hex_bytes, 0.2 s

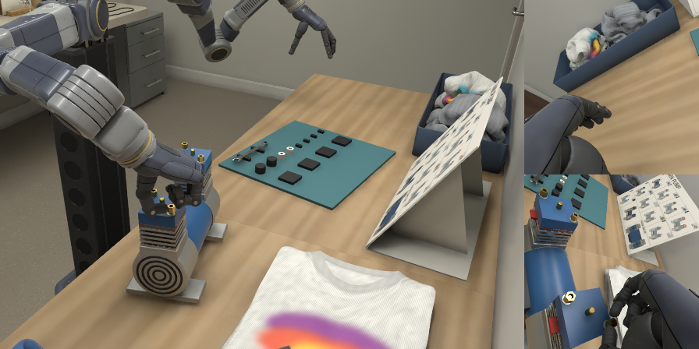R -115 448 674, 0 100 0, 81 0 59, 4, tips 18 33 106, 19 61 108, 7 43 70, -10 40 64, -22 40 57. L 170 451 1583, 0 100 0, -99 0 15, 96, tips 15 12 123, 21 -106 124, 4 -106 125, -13 -107 122, -28 -104 102. Base. Camera 1425, 2 49 87, 100 -5 0

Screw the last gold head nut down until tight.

800800800800800800FAD7A881E7FF8567E2800800800800800800800800800800800800800800800800000800800800800800800800800800800800800800800800800800800
